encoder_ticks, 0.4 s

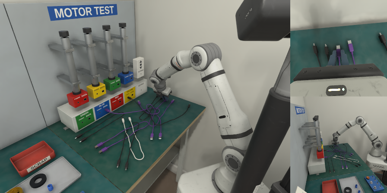R joints -14 33 95 -38 48 96, 665 46 22, 27 -41 -87, -84 -55 0, 14. Torso joints 329. Base. Camera -269 484 616, 83 -26 -49, -30 -95 0
1887,2419,3134,1613,2600,3139,14,329,0,0,2048

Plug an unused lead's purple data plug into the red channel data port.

1877,2363,3119,1648,2636,3048,0,329,0,0,2048
